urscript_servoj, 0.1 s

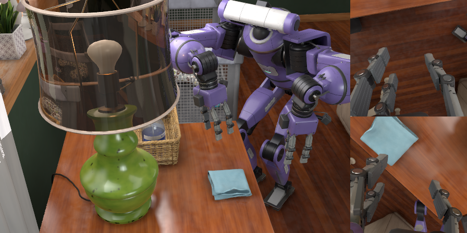R joints 140 42 -74 81 104 -89 84, 654 118 815, -3 19 -98, -23 -96 -17, 80. L joints 132 104 -80 99 109 -95 -15, 587 384 803, -6 -8 -99, -66 -74 10, 58. Torso joints 145. Camera 1663 843 1652, -63 -57 -54, -66 75 -2
servoj([2.4387, 0.7383, -1.2908, 1.4144, 1.8189, -1.5497, 1.4619]) # right
rq_move(95) # right
servoj([2.2971, 1.8161, -1.3944, 1.7363, 1.9044, -1.6655, -0.2675]) # left
rq_move(139) # left
set_torso([0.145])

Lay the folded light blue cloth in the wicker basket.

servoj([2.4757, 0.6245, -1.3485, 1.2951, 1.7977, -1.5452, 1.5910]) # right
servoj([2.3052, 1.9079, -1.3728, 1.8372, 1.8569, -1.6764, -0.2564]) # left
